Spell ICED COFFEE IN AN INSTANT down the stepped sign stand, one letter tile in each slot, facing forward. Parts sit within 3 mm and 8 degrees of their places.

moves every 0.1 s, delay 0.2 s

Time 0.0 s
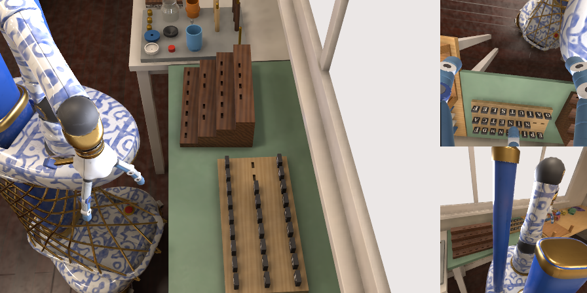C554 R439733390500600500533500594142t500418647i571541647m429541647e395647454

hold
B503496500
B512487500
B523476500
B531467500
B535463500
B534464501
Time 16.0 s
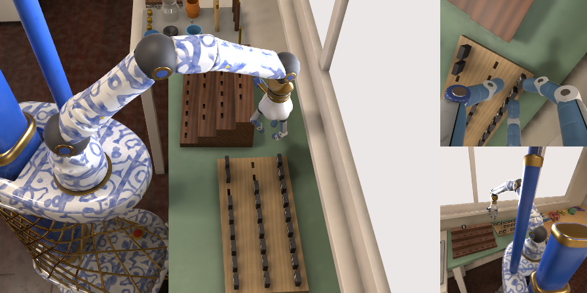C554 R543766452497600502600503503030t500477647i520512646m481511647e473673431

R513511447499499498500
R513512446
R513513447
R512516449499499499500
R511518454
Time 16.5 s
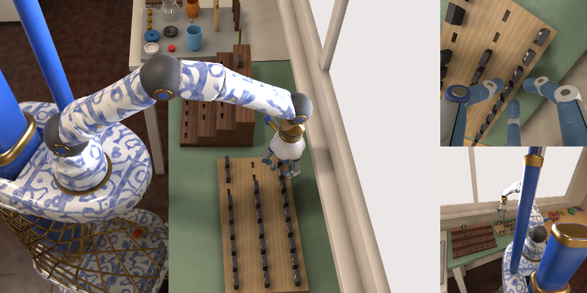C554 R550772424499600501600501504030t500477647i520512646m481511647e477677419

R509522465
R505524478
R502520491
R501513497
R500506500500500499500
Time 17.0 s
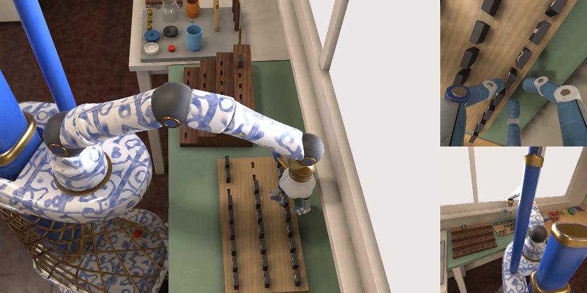C554 R555783404499600500600501505030t500477647i520512646m481511647e482687410

hold
hold
hold
hold
R500505500
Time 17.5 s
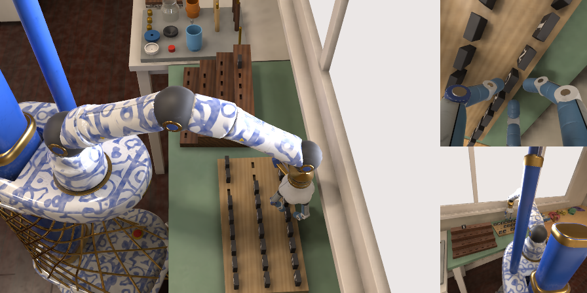C554 R555786403500600500600500505030t500477647i520512646m481511647e483688409

R500510499500501500500
R501515499
R500515499t500503500i498499500m503498500
R500513500t500505500i496498500m505497500
R500509500t500505500
Rt500505500i496498500m505497500
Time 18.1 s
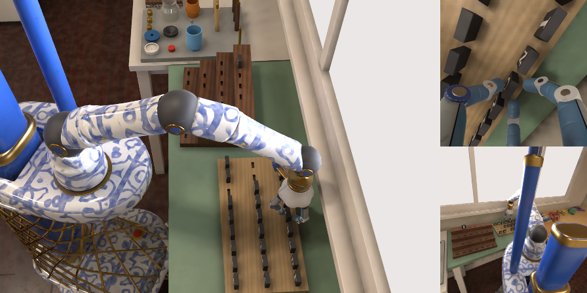C554 R555791403500600500600500504029t500477647i520512646m481511647e484691409

Rt500505500i496497500m505497500
Rt500505500m505497500
Rt500500499i498499500m501499499
Rt500505497i495497497m506496496
Rt500510495i490494494m510493493
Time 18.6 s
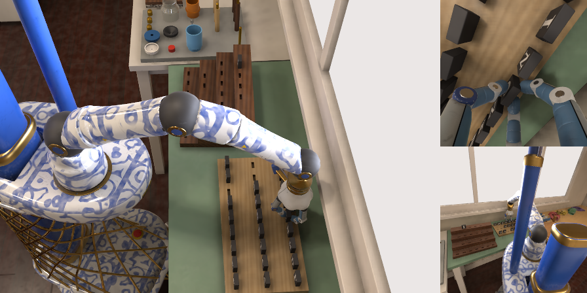C554 R555794403500600500600500504017t500483647i515509647m487508648e485692409

R500499500t500514494i487491492m514491492
R500494500i491492494m510491493
R500486500t500513494i495493497m506490495
R499474503t500512494i496493497m504490496
R498465507t500513494i497492497
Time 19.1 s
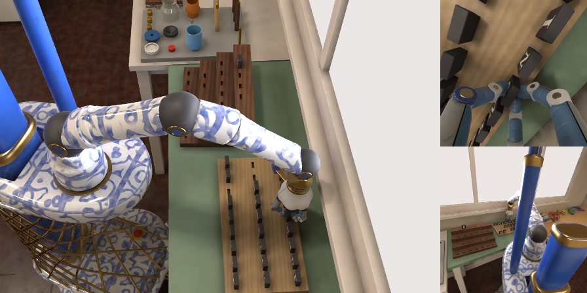C554 R555793403500600500600500504008t500484646i508507643m494507644e485692409

R496462515
R493464524t500512494i493494495m509492494
R491468534500500501500
R489472542
R487478548
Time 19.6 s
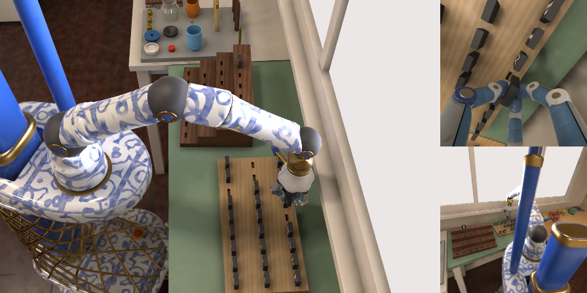C554 R554777408500600500600500504008t500484647i508506644m494507644e479682412

R486483550500501502500
R486486552
R486488552500501502500
R485489552
R486489553501501502500m507491494
